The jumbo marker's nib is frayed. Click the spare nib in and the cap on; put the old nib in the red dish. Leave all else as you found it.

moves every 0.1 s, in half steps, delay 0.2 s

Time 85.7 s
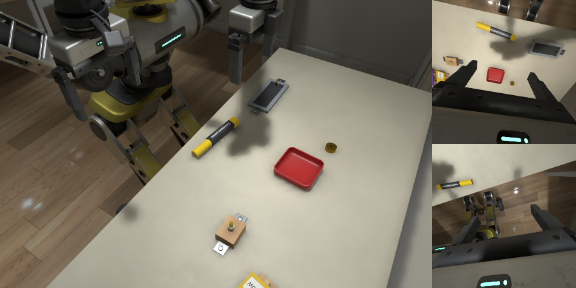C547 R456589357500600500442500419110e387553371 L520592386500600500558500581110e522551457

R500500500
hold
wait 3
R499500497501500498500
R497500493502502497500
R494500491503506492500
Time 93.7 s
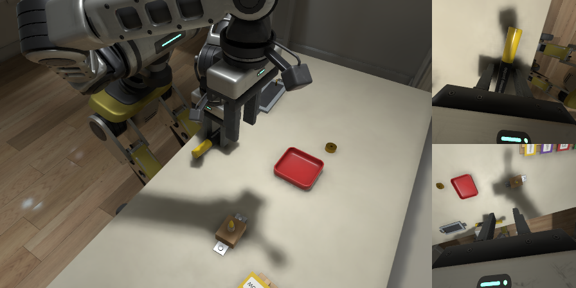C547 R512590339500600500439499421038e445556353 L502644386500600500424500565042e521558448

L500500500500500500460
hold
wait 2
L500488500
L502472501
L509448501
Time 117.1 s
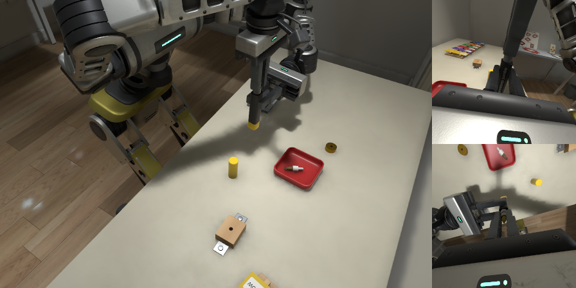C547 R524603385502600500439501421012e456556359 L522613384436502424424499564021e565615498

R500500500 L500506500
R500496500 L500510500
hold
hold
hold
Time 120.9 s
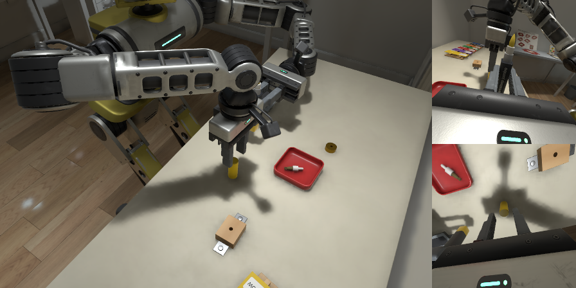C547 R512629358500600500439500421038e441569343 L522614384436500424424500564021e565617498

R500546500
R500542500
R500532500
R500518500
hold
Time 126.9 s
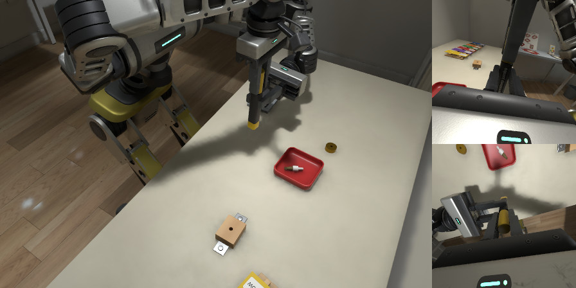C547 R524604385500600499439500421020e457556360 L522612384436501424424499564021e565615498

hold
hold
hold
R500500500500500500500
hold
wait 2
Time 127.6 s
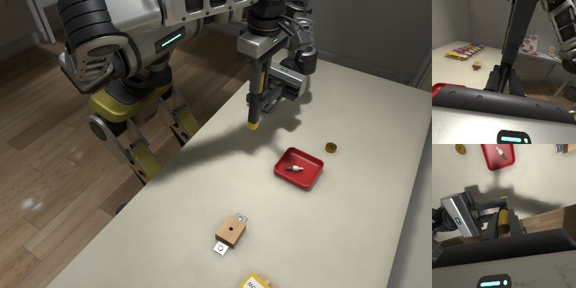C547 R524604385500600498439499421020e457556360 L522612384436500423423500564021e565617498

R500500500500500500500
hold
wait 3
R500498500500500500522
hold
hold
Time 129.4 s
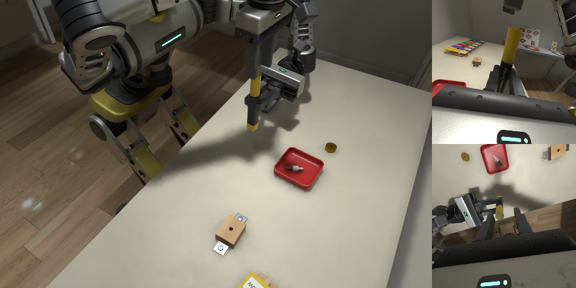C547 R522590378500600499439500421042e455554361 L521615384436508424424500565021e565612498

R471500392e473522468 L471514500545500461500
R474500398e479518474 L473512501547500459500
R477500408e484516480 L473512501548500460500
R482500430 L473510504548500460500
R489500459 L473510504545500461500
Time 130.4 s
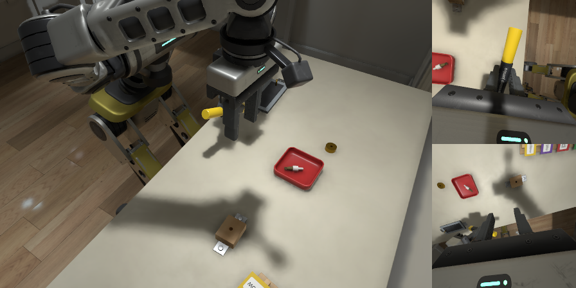C547 R512589339500600500439500421042e446561350 L506622385475593471424500565021e534552469

L486568503524500478500
L492562502516500487500e485528454
L494550501e513530473
R500500500 L497534501e523524487
L500522500e519516493
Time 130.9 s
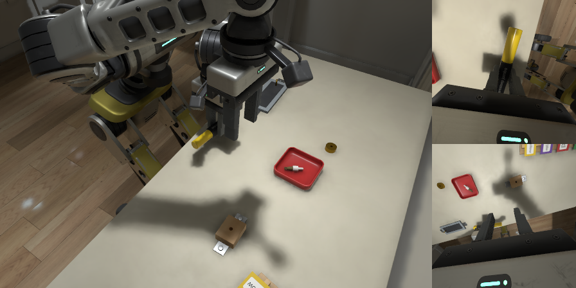C547 R512589339500600499439499421042e446561350 L502638386500600500424500564021e518554450

L500512500e511510495
L500506500
hold
hold
L500500500500500500521
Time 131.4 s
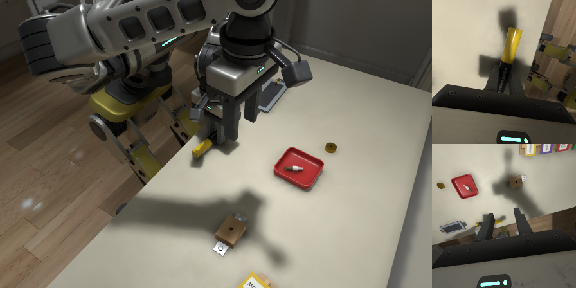C547 R512589339500600499439499421042e446560350 L502644386500600500424500565021e521558448

hold
hold
hold
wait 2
L500484500
L500464500
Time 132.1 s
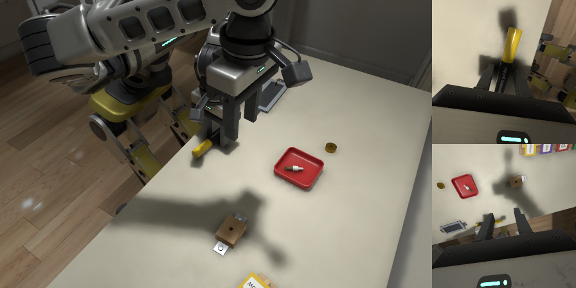C547 R512589339500600499439499421042e446561350 L502644386500600500424500565042e521558448

L500436500
L500418500
L500424500
L500448500
L500474500
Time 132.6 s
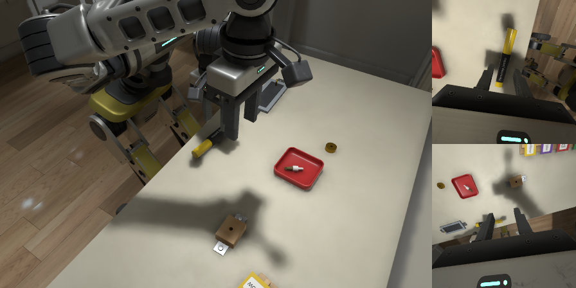C547 R512589339500600499439499421042e446560350 L501629386500600500424500564042e521554452

hold
hold
L500500500
hold
hold
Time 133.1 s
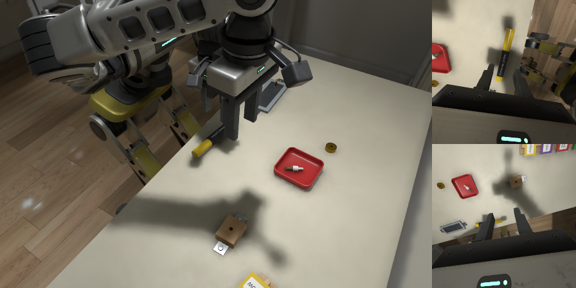C547 R512589339500600499439499421042e446561350 L501624386500600500424500565042e521552454

hold
hold
hold
hold
hold
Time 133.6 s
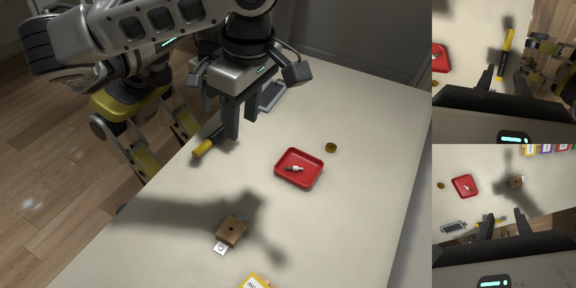C547 R512589339500600499439499421042e446560350 L501624386500600500424500565042e520552454

done
